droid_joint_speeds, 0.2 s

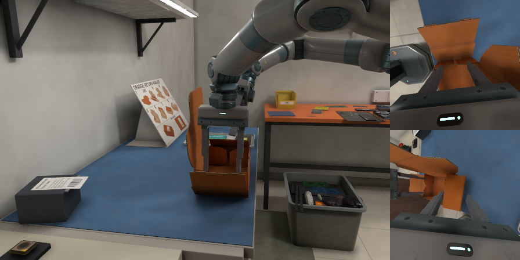R joints 102 49 -112 108 -73 38 -126, 631 -131 128, 21 60 -77, -1 -79 -62, 72. L joints 109 27 -122 95 -75 66 -30, 639 152 83, 2 0 -100, 100 0 2, 76. Torso joints 645. Base. Camera 562 947 374, 18 -96 -23, -98 -18 -2

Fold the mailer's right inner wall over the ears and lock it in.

[-0.04, -0.04, -0.02, -0.01, -0.05, -0.06, 0.03, 0.44, 0.00, 0.00, 0.00, 0.00, 0.00, 0.00, 0.00, 0.39, 0.000, 0.000, 0.000, 0.00]
